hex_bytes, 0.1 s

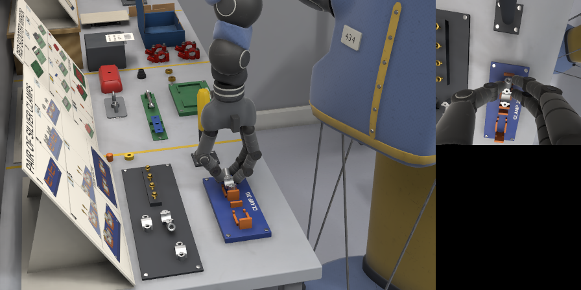R 8 765 1250, -2 100 4, 96 1 29, 12, tips 0 -19 176, 15 16 178, -15 16 178. Base. Camera 813, -1 49 87, 100 2 0

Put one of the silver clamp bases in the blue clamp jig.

7FA80281F800800800FFF800800800800800800800800800800800800
